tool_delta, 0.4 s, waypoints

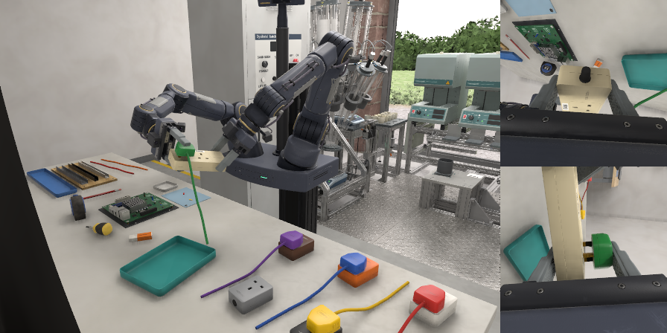R -191 277 939, 63 32 -70, 30 -94 -16, 69. L -104 309 991, -69 72 -6, 38 28 -88, 66. Camera 502, -1 32 95, 100 3 0

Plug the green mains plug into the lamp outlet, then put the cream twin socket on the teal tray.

R500499500500500499453 L498499499499499500490
